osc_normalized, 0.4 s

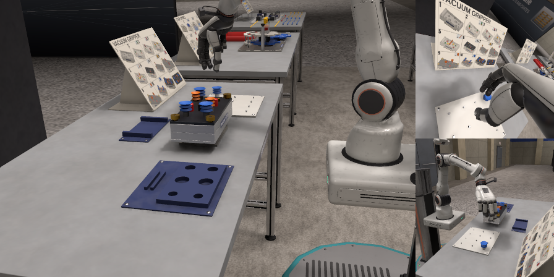R 608 -290 156, -1 1 -100, 66 -75 -1, 46, tips 21 33 177, 34 100 178, 9 100 178, -14 57 94, -30 55 84. Base. Camera 252 1203 468, 23 -90 -37, -97 -23 -4

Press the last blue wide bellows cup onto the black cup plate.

[0.023, -0.511, -0.217, 0.000, -0.002, -0.034, 0.32, 0.000, 0.000, 0.000, 0.000, 0.000, 0.000, 0.000, 0.000, 0.000, 0.000, 0.000, 0.000, 0.000, 0.000, 0.000, 0.000, 0.000, 0.000]
